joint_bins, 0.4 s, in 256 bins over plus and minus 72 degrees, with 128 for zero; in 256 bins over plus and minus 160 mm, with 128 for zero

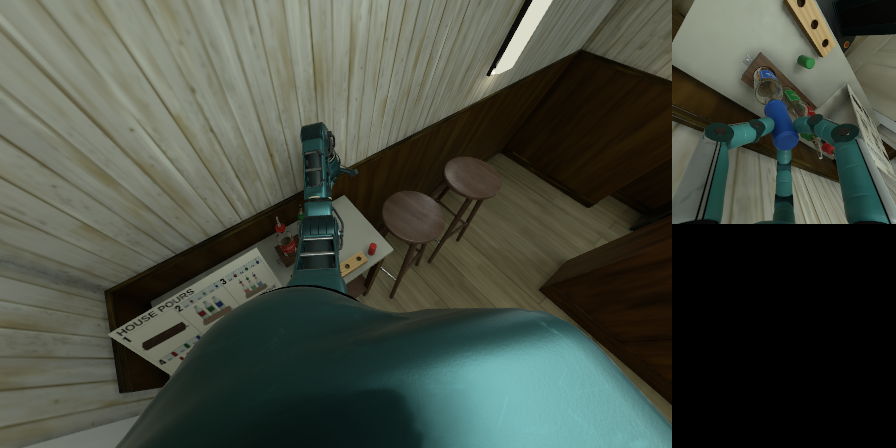R joints 21 46 67 -17 -96 -139, 568 -188 1084, -12 26 -96, -39 88 28, 27, tips 0 -22 151, 19 11 151, -19 11 151. Torso joints 828. Base. Camera 88 -27 1708, 48 -22 -85, -41 -91 0

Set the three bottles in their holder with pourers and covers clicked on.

128 128 133 128 124 127 54 128 117 131 141 136 133 115 136 133 128 128 128 128
